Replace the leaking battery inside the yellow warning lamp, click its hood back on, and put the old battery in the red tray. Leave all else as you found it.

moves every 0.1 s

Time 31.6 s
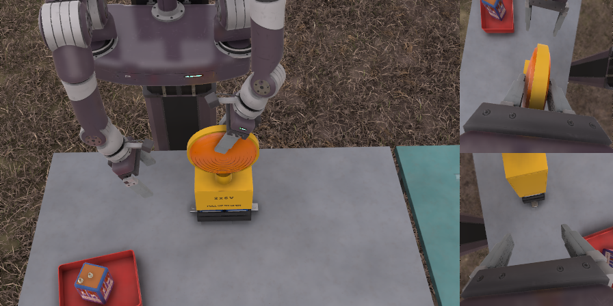C554 R448780433543590502504500400094e422658440 L495740435456590498496500600043e515624461

hold
R500500501
hold
hold
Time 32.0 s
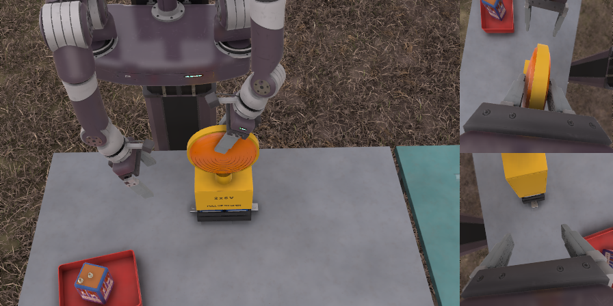C554 R449780433543590502504500400094e422659440 L495740435456590498496500600043e515624461

L500504501
L500510502
L500513502
L500514502
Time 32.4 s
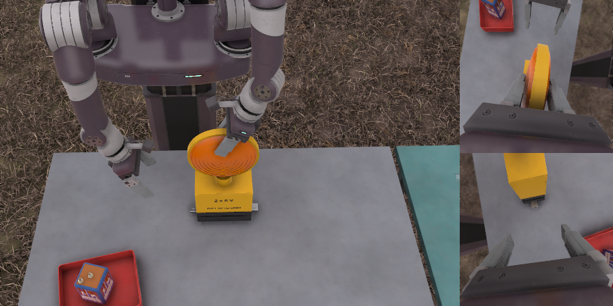C554 R448780433543590502504500400094e422659440 L495744435456590498496500600043e516627458

L500514501
L500513502
L500511502
L500510502
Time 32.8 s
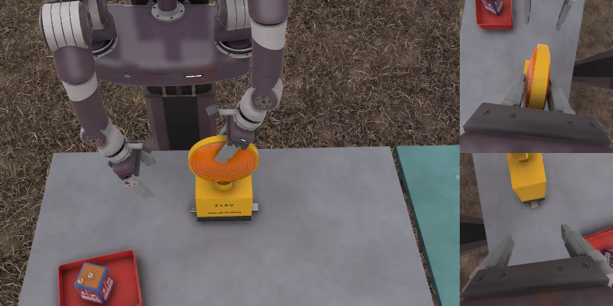C554 R449780433543590502504500400094e422658440 L495750435456590498496500600043e517632454

L500510502
L499512501
L500512501
L500511501
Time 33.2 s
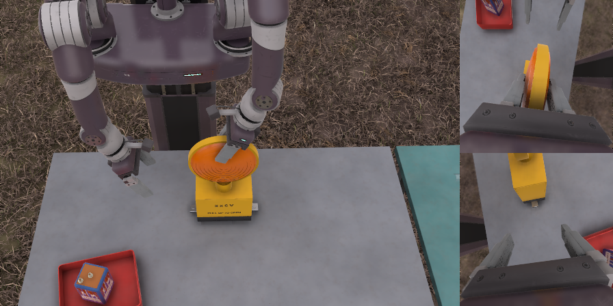C554 R448780433543590502504500400094e422659440 L495750435455589497496501600043e517632453

L500507501
L500503502
L500500501
L500497501
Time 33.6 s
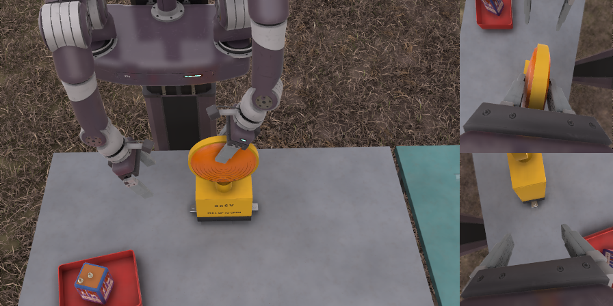C554 R448780433543590502504500400094e422659440 L495750435456590498496501600044e517632454

hold
L500496501
hold
hold
L500498501500500500514
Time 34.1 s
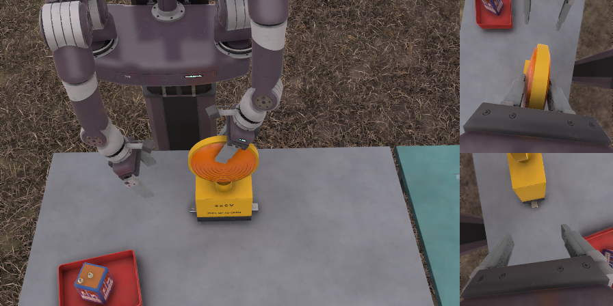C554 R449780433543590502504500400094e422658440 L495750435456590498496500600043e517632454

hold
hold
L499499502
L502494501500500500529
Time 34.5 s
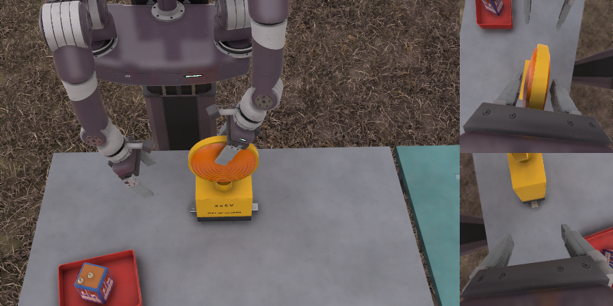C554 R448780433543590502504500400094e422659440 L495750435456590498496500600057e517632454

L507484501
L513471501500501500508
L519460501
L522455502
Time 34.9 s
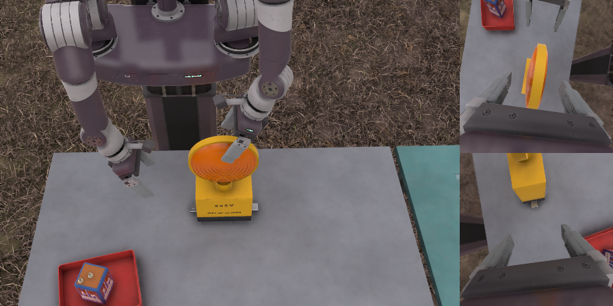C554 R448780433543590502504500400094e422659440 L500739435456590498496501600094e518624462

L522455502
L518463502
L513473501
L507484501
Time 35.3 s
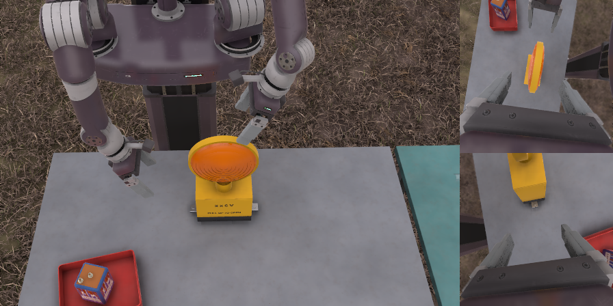C554 R449780433543590502504500400094e422659440 L508723436456590498496501600094e518616474

L502493501
L500498501
hold
hold
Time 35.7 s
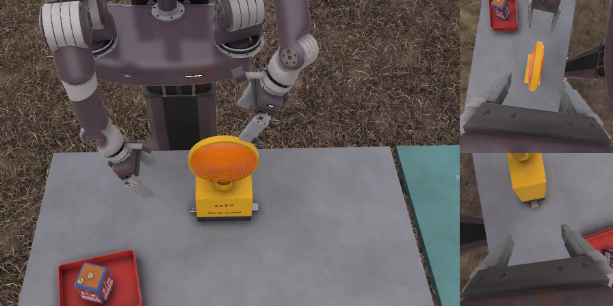C554 R449780433543590502504500400094e422659440 L509722436456590498496500600094e517615475

hold
hold
hold
hold
